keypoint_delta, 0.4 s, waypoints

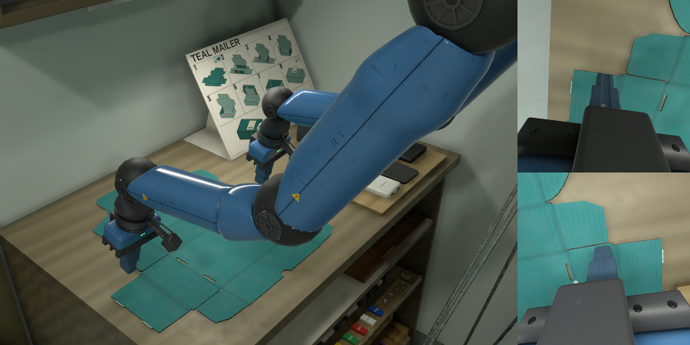R 0 721 1129, -17 96 21, 65 -5 76, 0. L -259 721 826, -23 96 15, 65 4 76, 0. Base. Camera 774, -1 53 85, 100 1 0

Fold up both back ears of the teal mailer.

R501500505498499501498499501 L495500500502499502497499495 B500500500
